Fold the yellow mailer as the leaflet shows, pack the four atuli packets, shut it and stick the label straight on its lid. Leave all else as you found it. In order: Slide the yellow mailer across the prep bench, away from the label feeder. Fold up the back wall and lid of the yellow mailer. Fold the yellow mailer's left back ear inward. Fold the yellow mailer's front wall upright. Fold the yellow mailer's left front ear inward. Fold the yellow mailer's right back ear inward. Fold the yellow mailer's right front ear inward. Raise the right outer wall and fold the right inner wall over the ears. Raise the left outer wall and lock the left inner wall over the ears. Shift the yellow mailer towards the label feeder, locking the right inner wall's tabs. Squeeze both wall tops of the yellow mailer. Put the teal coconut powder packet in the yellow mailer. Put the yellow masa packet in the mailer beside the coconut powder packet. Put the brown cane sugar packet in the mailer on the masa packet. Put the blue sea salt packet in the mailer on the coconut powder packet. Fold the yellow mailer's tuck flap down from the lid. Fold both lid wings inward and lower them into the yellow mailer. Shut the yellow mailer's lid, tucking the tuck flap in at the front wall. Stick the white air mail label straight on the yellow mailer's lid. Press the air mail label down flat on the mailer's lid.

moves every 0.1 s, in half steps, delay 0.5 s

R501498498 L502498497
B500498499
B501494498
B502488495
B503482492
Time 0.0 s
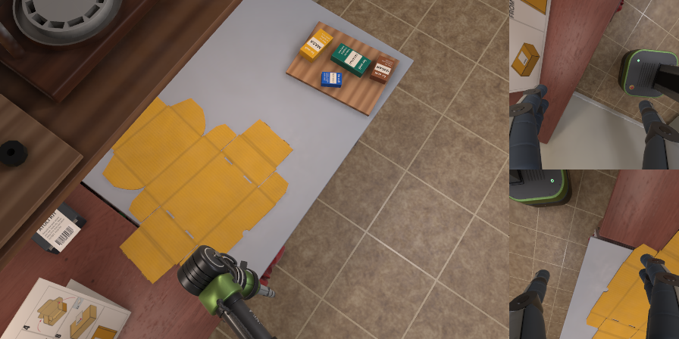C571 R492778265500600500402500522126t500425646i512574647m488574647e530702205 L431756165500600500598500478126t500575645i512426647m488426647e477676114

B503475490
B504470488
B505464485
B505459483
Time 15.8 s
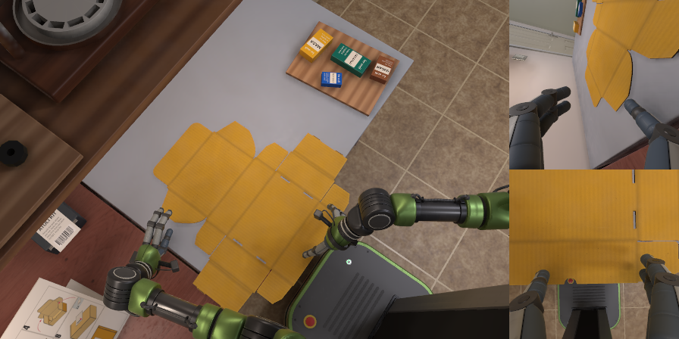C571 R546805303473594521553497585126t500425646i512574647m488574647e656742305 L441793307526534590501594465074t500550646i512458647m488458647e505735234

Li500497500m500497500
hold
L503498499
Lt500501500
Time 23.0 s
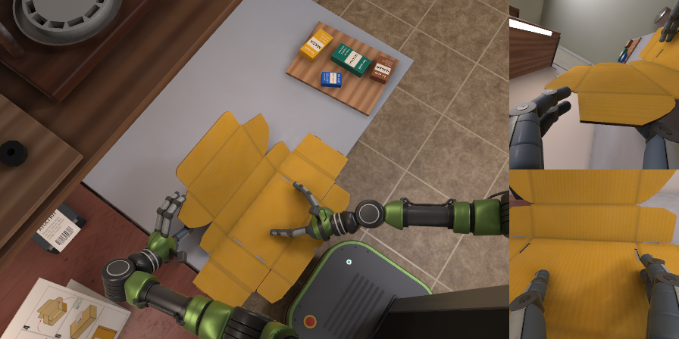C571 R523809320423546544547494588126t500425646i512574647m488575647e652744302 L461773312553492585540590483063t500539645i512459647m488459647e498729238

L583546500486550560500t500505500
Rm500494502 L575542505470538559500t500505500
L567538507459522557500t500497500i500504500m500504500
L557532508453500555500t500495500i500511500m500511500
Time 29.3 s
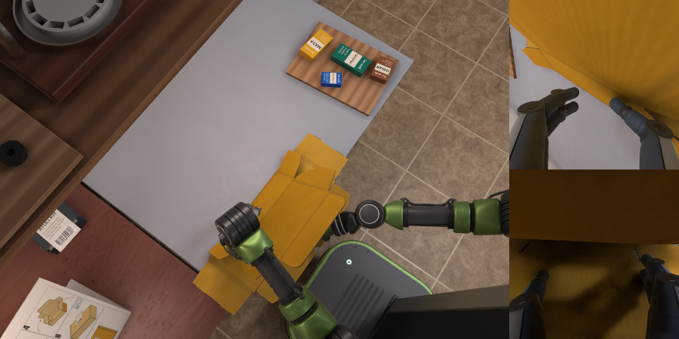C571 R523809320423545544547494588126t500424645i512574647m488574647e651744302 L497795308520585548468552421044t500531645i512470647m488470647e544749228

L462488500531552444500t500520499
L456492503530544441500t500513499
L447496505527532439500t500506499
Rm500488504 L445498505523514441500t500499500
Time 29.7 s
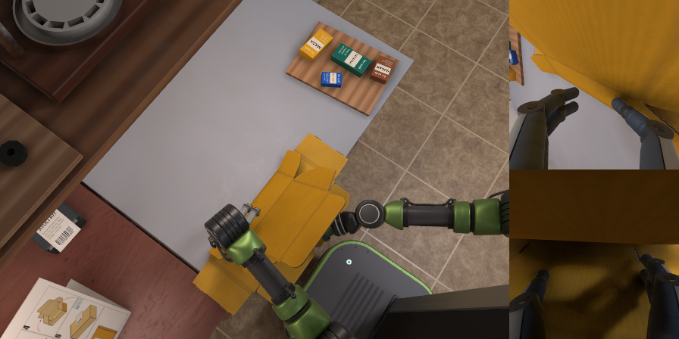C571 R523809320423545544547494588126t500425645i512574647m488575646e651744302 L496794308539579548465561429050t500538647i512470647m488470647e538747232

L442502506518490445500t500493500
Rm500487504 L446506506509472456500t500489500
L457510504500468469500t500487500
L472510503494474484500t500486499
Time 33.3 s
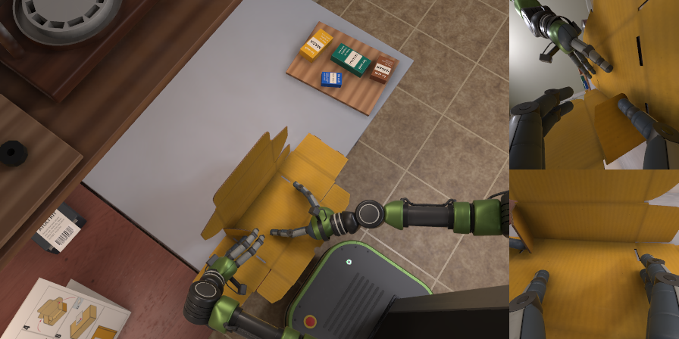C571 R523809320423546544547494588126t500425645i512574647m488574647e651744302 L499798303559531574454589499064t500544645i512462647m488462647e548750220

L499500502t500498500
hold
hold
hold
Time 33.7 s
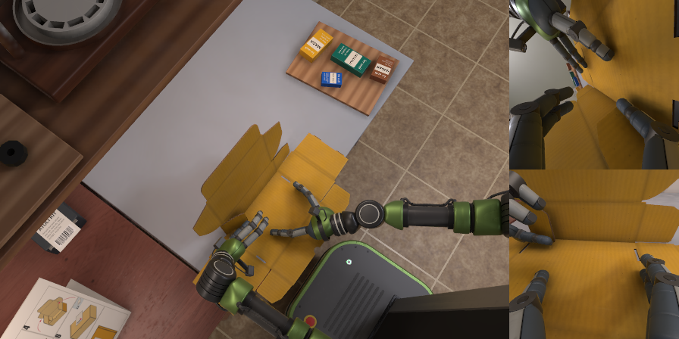C571 R523809320423546544547494588126t500424645i512574647m488574647e651744302 L500799309553537576448585494061t500541646i512462647m488462647e549750220

Rm500481505
hold
Rt500512504
L498502499t500500499
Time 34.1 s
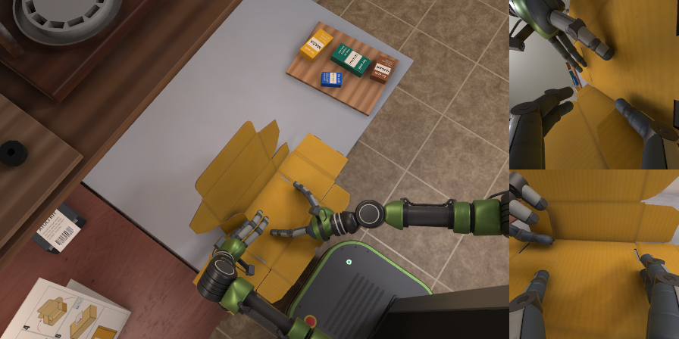C571 R523809320423546544547494588126t500424645i512574647m488574647e651744302 L500799309553537576448585494059t500539646i512462647m488462647e549750219

L501502487498502499500
L500502469497502498500
L498502444493504496500t500501500
L489500424489504495500t500502500
Rt500512505 L474496415487502499500
R503518499 L458492417486500503500t500496501i500504500m500504500
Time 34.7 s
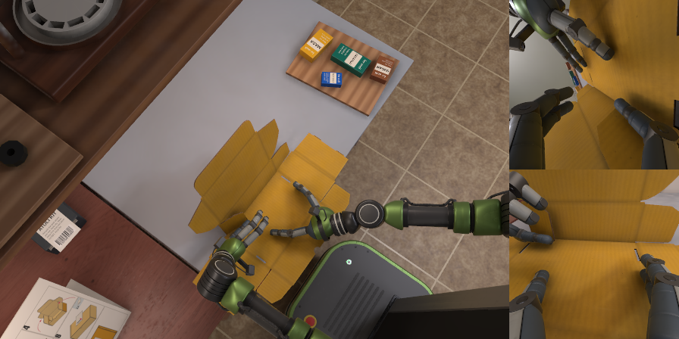C571 R523809320423546544547494588126t500425645i512574647m488574646e651744302 L500799309553537576449586494058t500538645i512462647m488462647e549750219

R503506502 L449480423488498504500i500505500m500505500
R503492502500500493500 L455470429488494500500i500505500m500505500
R497480505495502485500 L503478443477470488500t500495500i500505500m500505500
R490470505487504475500t500508502 L562494454464442475500t500496499i500503499m500503499
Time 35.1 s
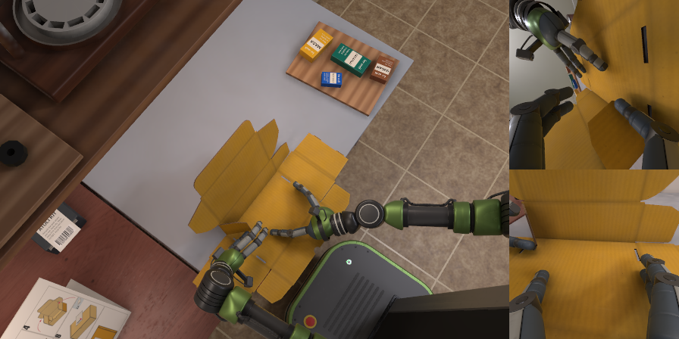C571 R523809320423546544547494588126t500425645i512574647m488574646e651744302 L499799298555540573450586491059t500539645i512462647m488462647e551750218

R481466512478508460500t500498499m500491502 L609510462452416467500t500499500m500501500
R477470518468512446500t500491497m500509498 L627514464448402467500t500496499i500503499m500503499
R474482526461514435500t500490496m500516496 L630514464452396472500t500499500i500501500m500501500
R472498530457516430500m500516496 L626514462459396474500t500496499i500502500m500503499
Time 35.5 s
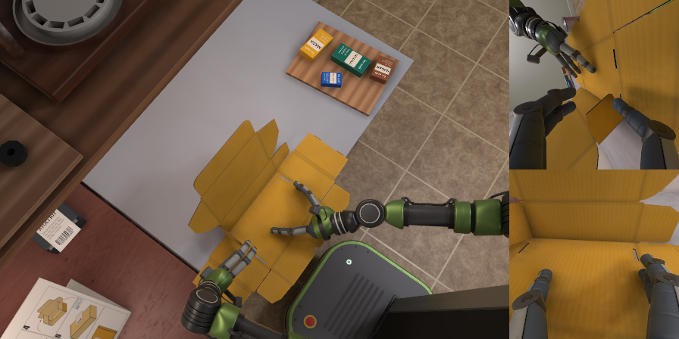C571 R524808320424549544547494588119t500433649i512574647m488565649e652744301 L492796286552546572451585481050t500534646i512467647m488467647e552750217

R474512526461514438500t500496498m500510497 L620518460473396476500t500501500i500500501m500500501
R480522520469510452500 L613526460487400480500
R488530511480506471500m500502499 L591542468505412492500m500499501
R495534504 L563558479519428507500
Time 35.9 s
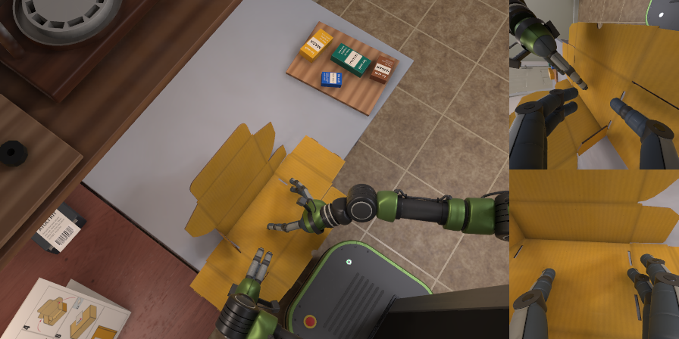C571 R520804322441572537549496587123t500429647i512574647m488564650e644747301 L510798281522560577486580442043t500531645i512470646m488470646e574748204

R500530500496500495500 L537556490525450516500
L520542498524470518500
L510524504519486512500
L503512507
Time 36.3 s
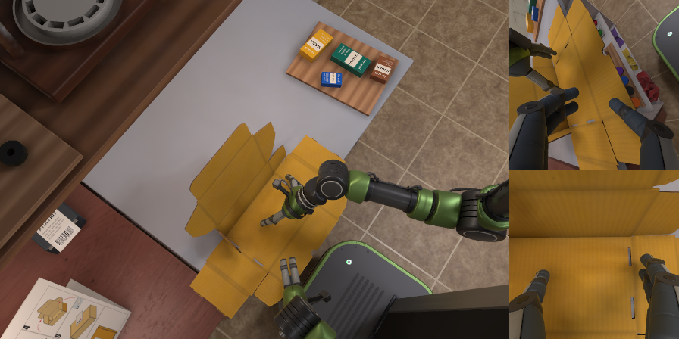C571 R517807326468592524554497584126t500425645i512574647m488574647e627750303 L528802275487568572530572437044t500531645i512470647m488470647e584738180

Rm500498501
Rm500497501
hold
hold
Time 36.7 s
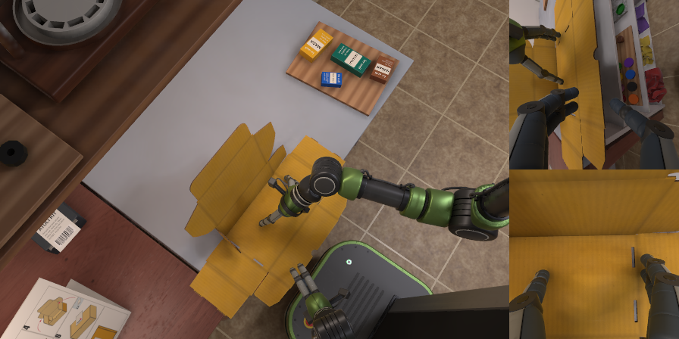C571 R516809326469592523554497584126t500425646i512574647m488576646e625750304 L532809274465556575535582455044t500531645i512470647m488470647e572733164

Rm500497501
hold
Rm500496502
L499502502
hold
Rm500495502
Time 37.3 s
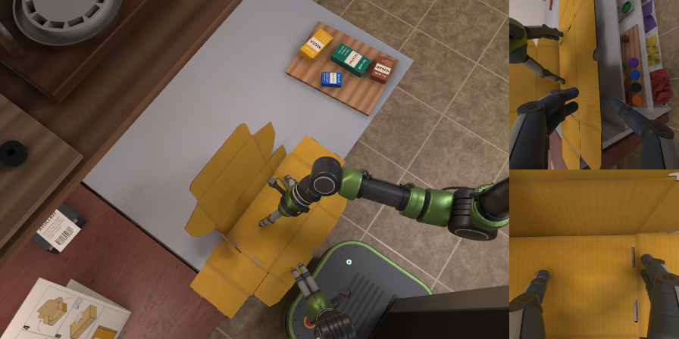C571 R516809326470593523554497584126t500425645i512574647m488575646e625750304 L532810274464555575535583457044t500531645i512470647m488470647e571733164

L499500502
hold
Rm500495502
L488500504
L470502507
Rm500494502 L458496511
L458484511
L468466510502500501500
Rt500501501 L480450506503498502500
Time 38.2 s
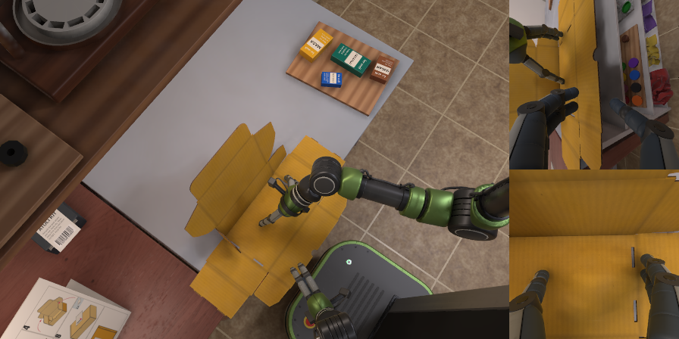C571 R516809326470593523554497584126t500425645i512574647m488575646e625750304 L532810274464555576535583457044t500531645i512470647m488470647e572733164

Rm500494503 L483438508505498503500
L480434513506496506500t500498501
L471436520506496506500t500496500
Rm500493503 L463442529506494509500t500493500
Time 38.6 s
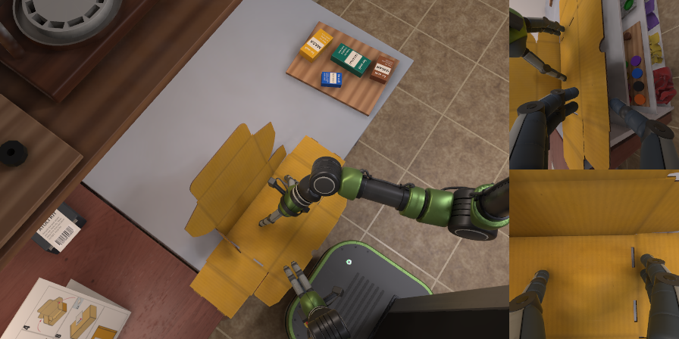C571 R516809326470593523554497584126t500424645i512574647m488575646e625750304 L526809276464555576535583457044t500531645i512470647m488470647e580735171

L454452535506492509500t500490499
L447464542507492511500t500489499
Rm500493502 L442480546505490510500t500490499
Rt500502500 L440496547504490509500t500491499
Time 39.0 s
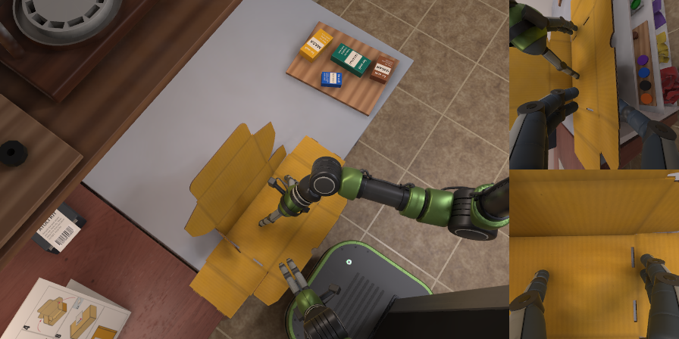C571 R516809326470593523554497584126t500424646i512574647m488575647e625750304 L523799277462552576534585459050t500537646i512470647m488470647e582734171

L442508546502490508500t500491498
L447520542501492506500
L456526536500494504500
L465530530499494502500
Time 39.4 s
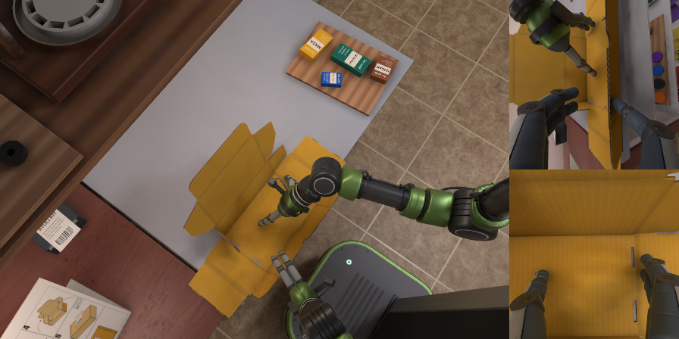C571 R516809326470592523555497584126t500424646i512574647m488574647e625750304 L516792281456548576531588463046t500534646i512470647m488470647e580737175

Rt500503501 L474526522t500499500
Rm500492503 L484518514t500502501
Rt500503502 Lt500505502
Lt500508502
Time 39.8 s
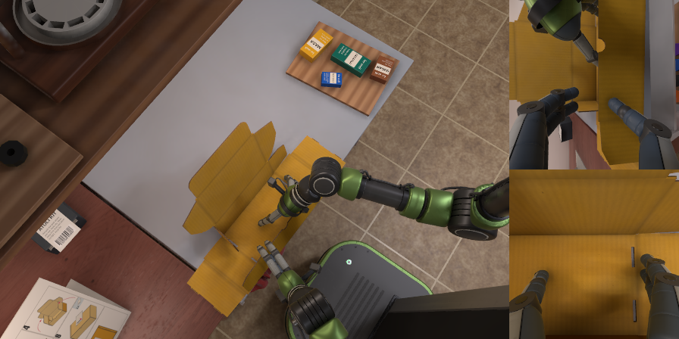C571 R516809326470592524555497583126t500424645i512574647m488575646e625750304 L508793288451545574530589465040t500527645i512470647m488470647e576741183

Rt500503502 Lt500510503
Lt500511503
Lt500513503
Rm500491504 Lt500514503
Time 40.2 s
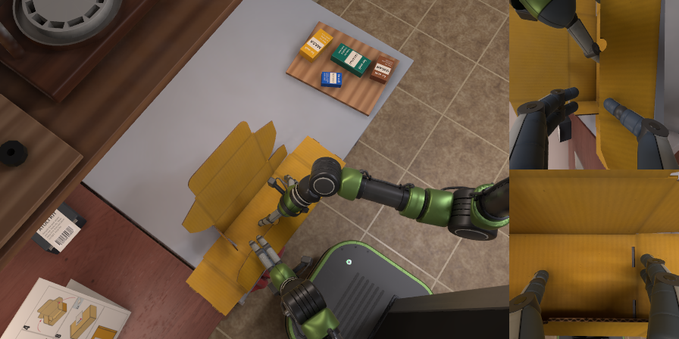C571 R516809326470592524555497583126t500424645i512574647m488575646e625750304 L504796291449546573530589465035t500522643i512470647m488470647e575743186

Rt500504501 Lt500515503
L494514506t500516503
L494518506t500517503
Rm500490503 L493520507t500518503
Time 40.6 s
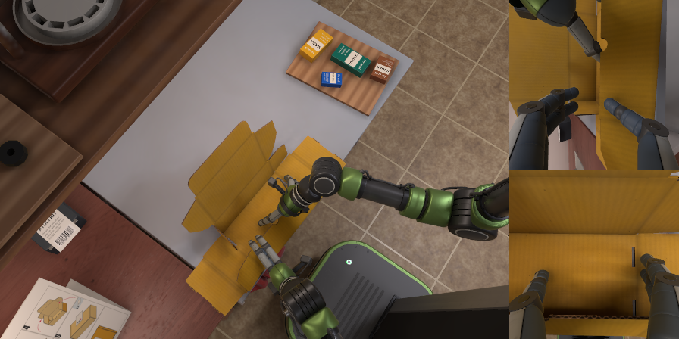C571 R516809326470592523555497584126t500424645i512574647m488575646e625750304 L504796291449546573530589465036t500523644i512470647m488470647e574743186

Rt500504502 L493522507t500520503
Lt500521503
L493520507t500523503
L494518506t500524503
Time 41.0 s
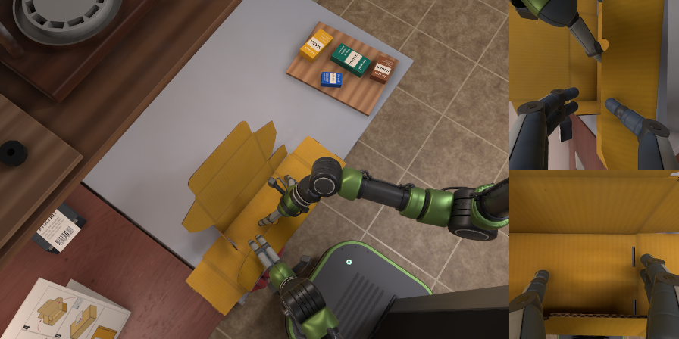C571 R516809326470592523555497584126t500425645i512574647m488575647e625750304 L504796291449545573530589466038t500525644i512470647m488470647e574743186

Rm500489504 Lt500525503
Lt500526503
Lt500527503
Rt500505502 Lt500528503
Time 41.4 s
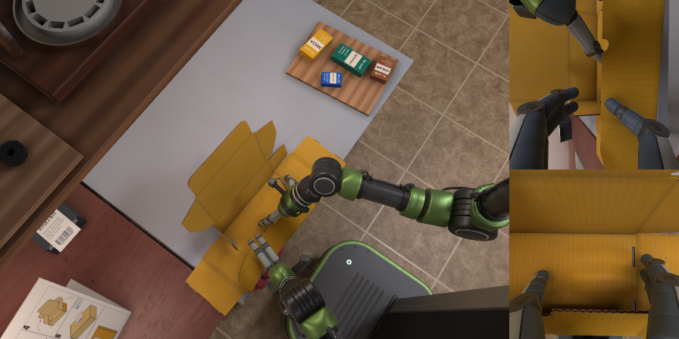C571 R516809326470592523555497584126t500424645i512574647m488575646e625750304 L503796291449545573530589466038t500525644i512470647m488470647e574743186

Lt500529502
Lt500530502
Lt500531501
Lt500531501
Rm500488504 Lt500532501
Lt500532501
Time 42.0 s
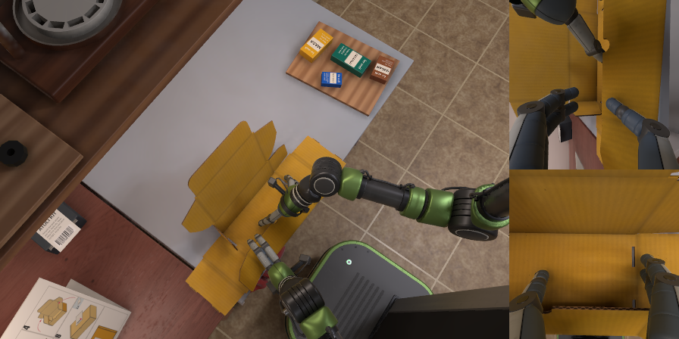C571 R516809326470592523555497584126t500424645i512574647m488575646e625750304 L503796291449545573530589466039t500526645i512470647m488470647e574743187

Lt500533501
Lt500533500
hold
Lt500534500
Rt500506503m500487504
hold
Lt500534500
Rt500506502
hold
L499516502498502499500t500535499
L502502497498510499500
L509490486497520498500
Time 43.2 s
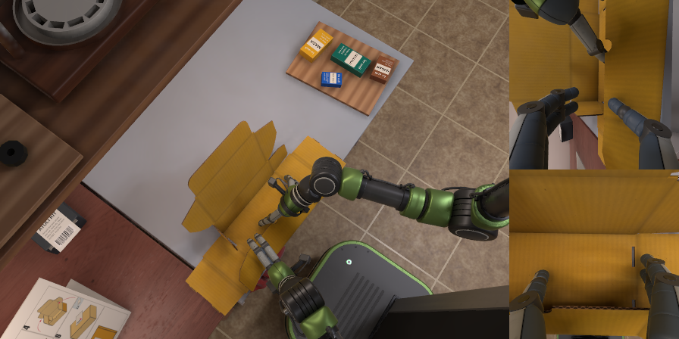C571 R516809326469592523554497584126t500425646i512574647m488575646e625750304 L503795292449545573529589466042t500529645i512470647m488470647e574743187

Rm500486504 L518484476494528498500
L526486467488534500500t500521499
L528490459483536504500t500509500
L527496458482532505500t500497501
Rm500486505 L522504462483524504500t500487502
L515508472488516504500t500478501
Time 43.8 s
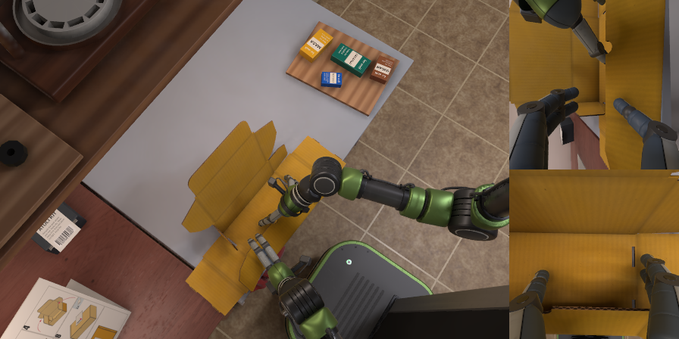C571 R516809326470592523554497584126t500424645i512574647m488575646e625750304 L505793290455546576527588462063t500550646i512470647m488470647e577743186

Rt500507503 L511510476490510505500t500477500
L502512475490506508500t500482499
Rm500485505 L490514468491502511500
L476516456491502514500
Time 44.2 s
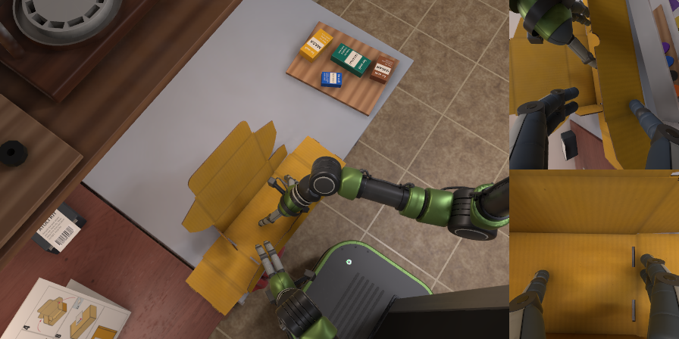C571 R516809326470593523554497584126t500424645i512574647m488575646e625750304 L509792284467552579518585451071t500558646i512470647m488470647e583741186

L464518444489500517500
L454516449490504520500
L447512469490510520500
Rt500507502 L445506501494520520500
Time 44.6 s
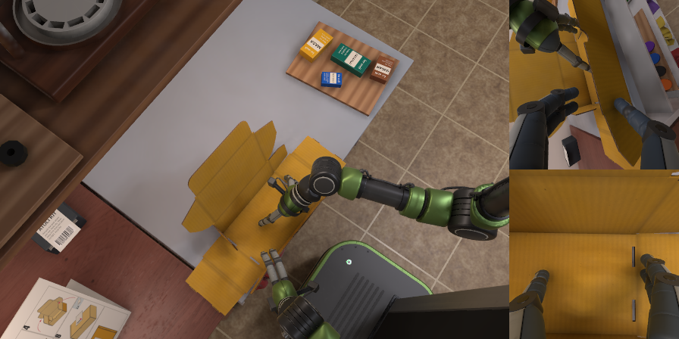C571 R516809326470593523554497584126t500425646i512574647m488575646e625750304 L510793279470556577512583445047t500534646i512470647m488470647e585739185

Rm500484505 L448500538499530516500
L458496566504538512500t500508499i500492499m500492499
L472494582507544507500t500510499
L495494587510548504500t500510499i500493500
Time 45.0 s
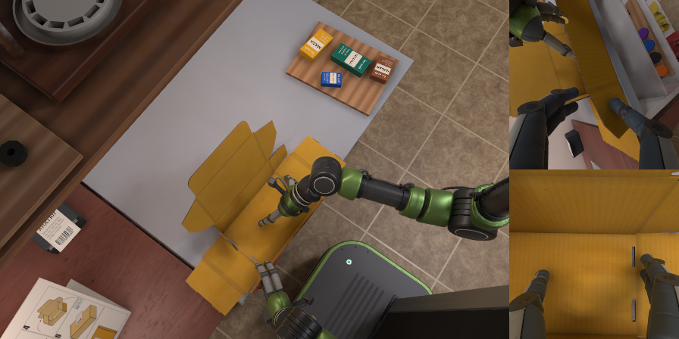C571 R516809326470593523554497584126t500425646i512574647m488575646e625750304 L505796271466557575504581441044t500532646i512470647m488470647e591739189

L516496583512552500500m500497500
Rt500507503 L536502577512554496500t500503500
Rm500483505 L553508566513556494500
L566516549511558493500t500499500
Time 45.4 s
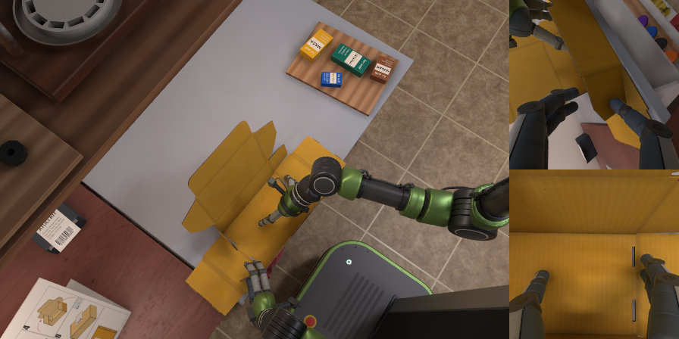C571 R516809326470593523554497584126t500425645i512574647m488575646e625750304 L497796277475554580487580442051t500535646i512467647m488467647e583743197

L575522531511560493500
L568520517509550494500t500498501
L543514506505532496500t500498501
Rm500483505 Lt500497501
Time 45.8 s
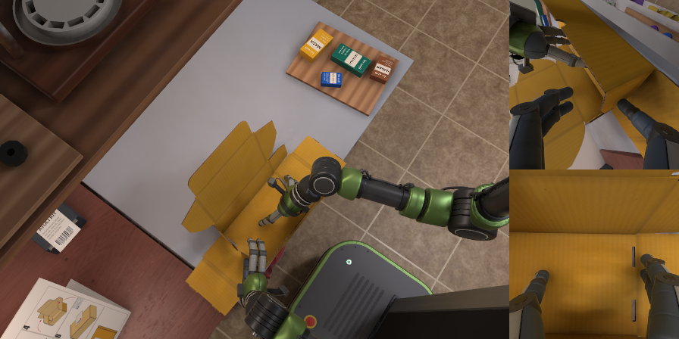C571 R516809326470593523554497584126t500425645i512574647m488575646e625750304 L500795290499549587471583453064t500543645i512462647m488462646e575747201

L506502502
L502500501t500498500
Lt500498500
Rt500508504
